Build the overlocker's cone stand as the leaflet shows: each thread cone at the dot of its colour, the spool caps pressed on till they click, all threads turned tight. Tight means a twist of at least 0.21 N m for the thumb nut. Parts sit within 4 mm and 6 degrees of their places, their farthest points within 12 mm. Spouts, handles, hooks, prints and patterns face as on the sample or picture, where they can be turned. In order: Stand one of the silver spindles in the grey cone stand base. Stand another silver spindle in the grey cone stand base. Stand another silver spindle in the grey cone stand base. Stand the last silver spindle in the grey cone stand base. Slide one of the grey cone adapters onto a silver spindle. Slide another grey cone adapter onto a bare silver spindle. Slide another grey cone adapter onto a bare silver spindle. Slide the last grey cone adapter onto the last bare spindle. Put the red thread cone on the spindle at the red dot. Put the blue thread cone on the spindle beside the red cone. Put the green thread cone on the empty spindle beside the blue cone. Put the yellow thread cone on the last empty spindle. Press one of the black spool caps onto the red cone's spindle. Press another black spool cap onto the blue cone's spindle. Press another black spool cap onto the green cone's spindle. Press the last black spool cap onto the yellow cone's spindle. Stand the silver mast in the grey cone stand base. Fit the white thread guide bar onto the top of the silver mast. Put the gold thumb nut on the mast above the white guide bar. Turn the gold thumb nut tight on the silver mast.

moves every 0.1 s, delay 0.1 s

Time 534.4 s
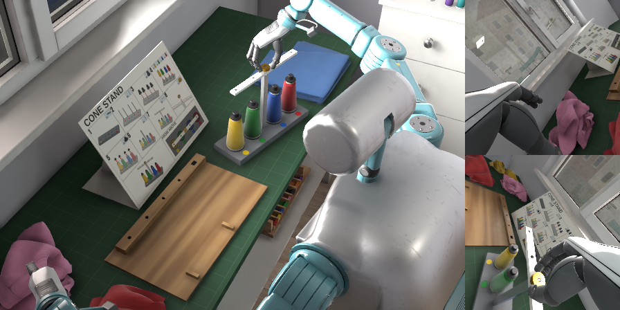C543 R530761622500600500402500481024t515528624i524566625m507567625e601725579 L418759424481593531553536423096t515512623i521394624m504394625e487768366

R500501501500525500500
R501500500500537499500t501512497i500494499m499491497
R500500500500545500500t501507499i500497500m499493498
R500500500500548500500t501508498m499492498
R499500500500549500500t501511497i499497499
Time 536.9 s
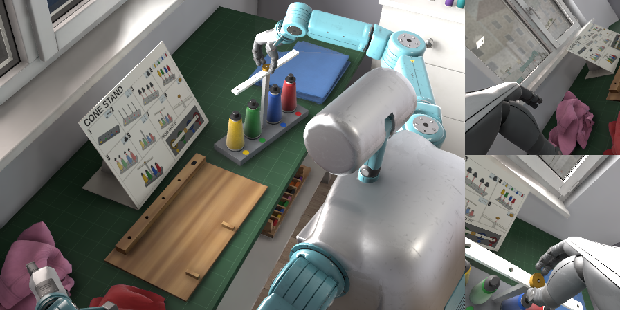C543 R530761622501600500435501576034t515522625i524571626m507571625e613722579 L418759424481593531553537423096t515512623i521394624m504394625e487768366

R501500501499450501500
R501501501500450500500
R500501500501452501500t500506500i500495500m500496500
R500501499500458501500i500489500m500490500
R500501499500469500500t500506500i500494500m500490500
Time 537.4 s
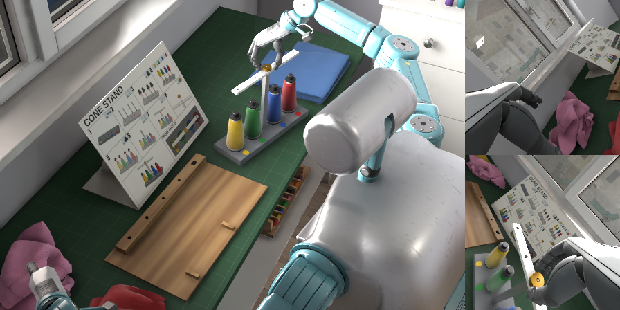C543 R531761622500600499400500500029t515525625i524569626m507569625e609725579 L418759424481593531553536423096t515512623i521394624m504394625e487768366

Rt500506500i500494500m500495500
R500501500501502500500t500507498i500498499m500501499
R500501501501518500500t500513496i499496498m499499498e523498501
R500501501500531499500t501518494i499493497m499495497
R500500500500541500500t502514496i499493498
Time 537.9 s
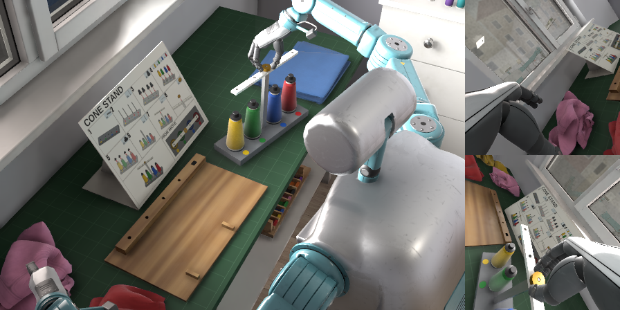C543 R531761622500600500400500497021t514529624i524564625m506566625e605725579 L418758424481593531553536423096t515512623i521394624m504394625e487768366

R500500500500546500500t502510497i499493498m500495498
R500500500500548501500t503511497m500494498
R499500500500549501500t503514496i498492497m500493497
R499500500499551500500m500493498
R499500501499554500500i499492498e479491501
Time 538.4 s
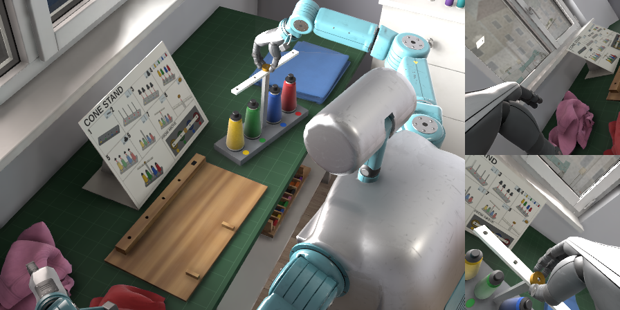C543 R531761622500600500430500571020t515529624i524564625m506565624e615723579 L418759424481593531553536423096t515512623i521394624m504394625e487768366

R498500501500555500500
R499500501501554500500t502511497i499494498m500495498
R499500500500547500500t501504499i499498499m500498499
R499500500500537500500t500499500i499501500m500501500
R500500500500522500500t500499500i500501500m500501500
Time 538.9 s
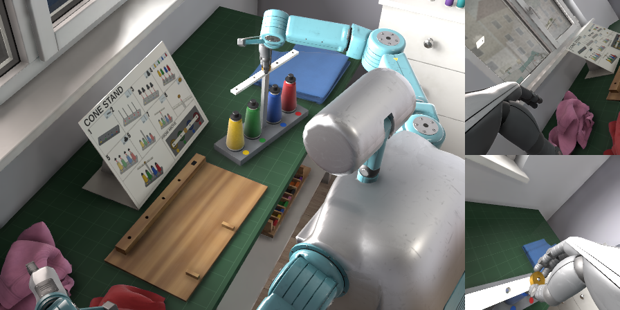C543 R530761622500600500511500599021t514529624i524564625m506565625e600720579 L418759424481593531553536423096t515512623i521394624m504394625e487768366

R500500500500509499500t500499500i500502500m500502500
Rt501498500i500502500m500502500
R500500500500500500500t501496500i500504500m500504500
hold
Rt500497500i500503500
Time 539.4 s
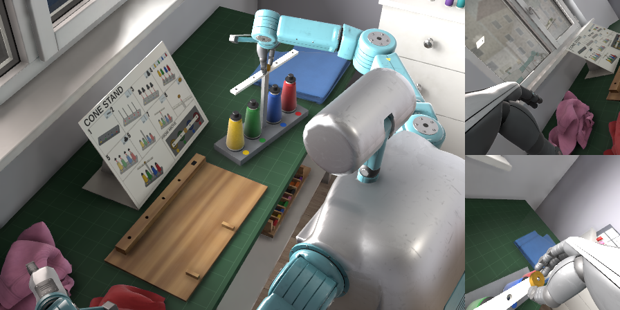C543 R530761622500600500524500597029t515525624i524568625m506569625e594720578 L418759424481593531553536423096t515512623i521394624m504394625e487768366

R500500500500494500500i500502500m500501500
R500499500500482500500t500499500m500501500e517497502
R500499500500468500500
R500498500500455500500
R500500500499447500500
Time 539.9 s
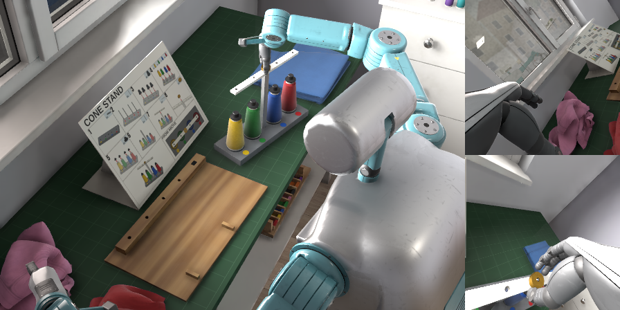C543 R530761622500600500493500600033t515523624i524571625m506571625e601719578 L418758424481593531553537423096t515512623i521394624m504394625e487768366

R500499500500445500500
R501499500500445501500
R501500500500447501500e511503500
R500500501500449501500
R499500500500449501500
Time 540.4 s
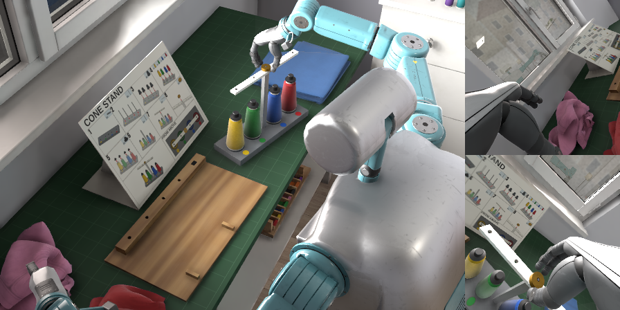C543 R530761622501600500414501551033t515523624i524571625m506571625e615723579 L418758424481593531553537423096t515512623i521394624m504394625e487768366

R500501500500450500500
R500501500500456500500
R499501499500464500500
R499501499500479500500
R500501500500492500500
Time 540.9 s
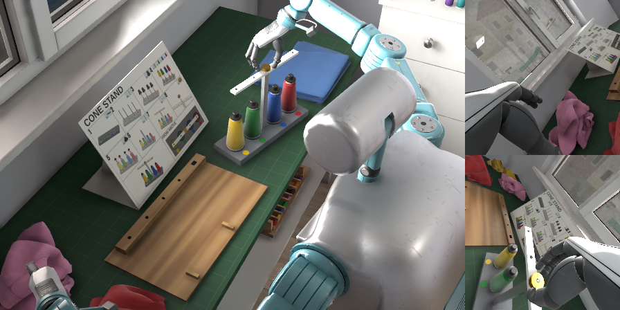C543 R530761622500600499402500479033t515523624i524571625m506571625e601724579 L418759424481593531553536423096t515512623i521394624m504394625e487768366

hold
hold
hold
R501501501t500505500i500495500m500495500
R502502502t500511500i500490500m500489500
Rt501506499i500498499m500498499
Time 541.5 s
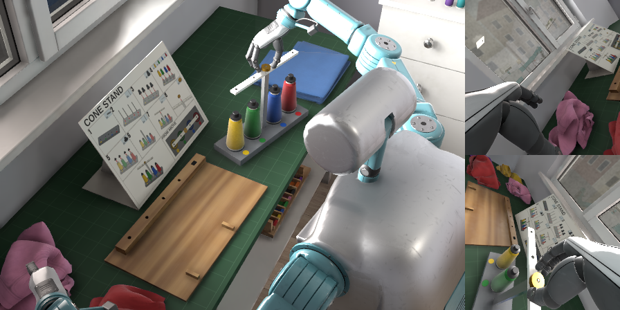C543 R530761622500600499403500476028t515525624i524568625m506569625e598724578 L418759424481593531553536423096t515512623i521394624m504394625e487768366

R500501501501502500500t501500500i500499500m500500501
R499500501501512500500t501505499i499497500m500497499
R500500500500524500500t501514497i499491499m499491498
R500500499500530500500t502523492i498488496m499487495e534498501
R500500499500530501500t503524491i498488496
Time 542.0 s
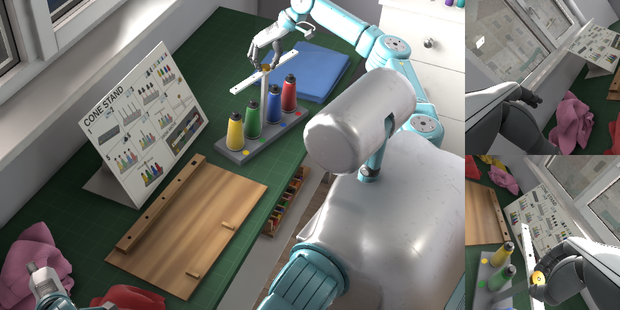C543 R530762623500600500400500498020t514529624i524564625m506565625e604725579 L418759424481593531553536423096t515512623i521394624m504394625e487768366

R499499499499519501500t504524491i498488496m500488495
R499499499499508501500t504523492
hold
R500499500t505523492
hold
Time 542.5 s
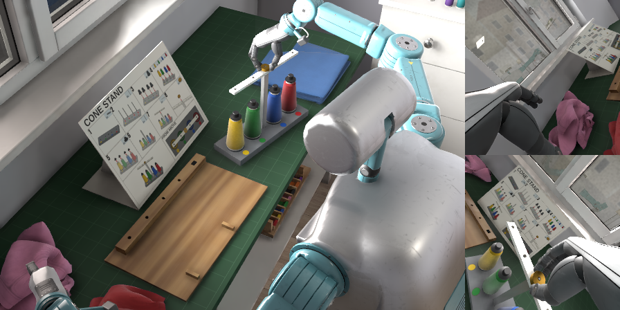C543 R530762622499600500402500521018t514530624i524563625m506564625e612724579 L418759424481593531553536423096t515512623i521394624m504394625e487768366

hold
hold
hold
R501499500
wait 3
R500499500500511499500
R500499500500521499500
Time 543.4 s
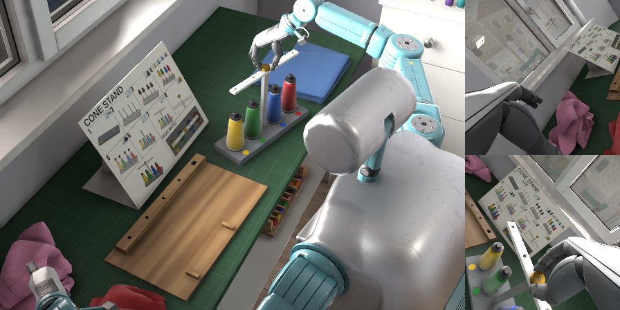C543 R530762622500600499402500522018t514530624i524563625m506564625e612724579 L418759424481593531553536423096t515512623i521394624m504394625e487768366

R500499500500527500500
R500499500500526501500
R499499500500517501500
Rt506524492i497488496
hold
